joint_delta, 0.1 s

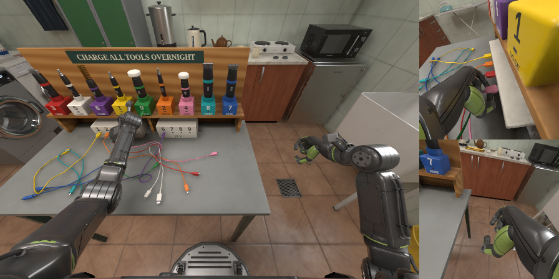R joints 5 36 20 121 50 -84 32, 447 -339 114, 17 43 -89, 96 -28 5, 17, tips 17 25 107, 17 69 107, 6 44 74, -10 40 66, -21 39 60. L joints 45 19 -11 62 -21 -89 106, 628 445 32, 42 11 -90, 20 -98 -3, 5, tips 17 -33 106, 18 -59 108, 7 -45 63, -10 -43 56, -22 -42 51. Torso joints 386. Base. Head 0 46. Camera 101 -2 556, 70 0 -72, 0 -100 0

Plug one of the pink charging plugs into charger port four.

R501500499500499500500501t500500500i500500500m500500499r500500500l500500499 L508499498488494506505495t505481490i504518488m500501501r500500500l500500500 B500500500 E499500
